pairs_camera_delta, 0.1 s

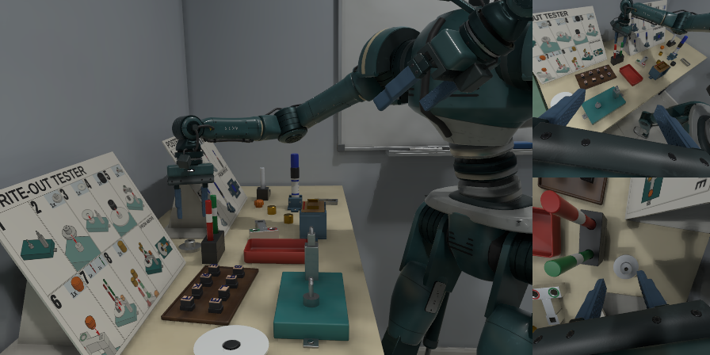R -184 87 1119, 4 100 9, -96 6 -26, 50. L 212 -114 675, -52 49 70, 77 -9 63, 110. Base. Camera 402, -3 -98 -20

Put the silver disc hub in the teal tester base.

R: position x=-7 y=+39 z=+6 rotation rx=+4.7 ry=-1.2 rz=+0.3 | base forward=+0 left=+0 turn_left=+0.0
